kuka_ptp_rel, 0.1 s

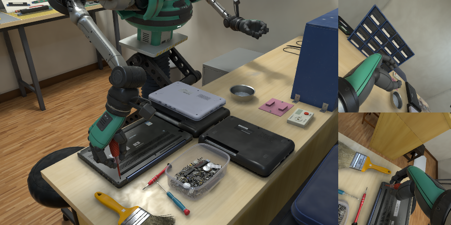R joints 14 103 -36 83 -95 73 -76, 318 -665 91, 0 26 -96, -40 -88 -24, 10, tips 16 33 124, 25 59 126, 6 57 125, -10 44 56, -22 42 50. L joints -66 58 31 138 41 22 95, 363 211 207, 37 -93 -2, -93 -36 -3, 42, tips 15 -18 124, 23 -75 126, 6 -75 125, -10 -40 66, -21 -39 60. Torso joints 228. Base. Camera 764 -1092 584, -47 72 -51, 84 54 -2

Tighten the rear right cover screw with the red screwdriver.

R: PTP_REL {A1 2.98, A2 1.92, A3 -4.51, A4 2.23, A5 -0.37, A6 -6.48, A7 -9.76}
R: GRIP(0.6)
L: PTP_REL {A1 -0.04, A2 -0.02, A3 0.06, A4 0.04, A5 0.00, A6 -0.01, A7 0.01}
L: GRIP(42.0)
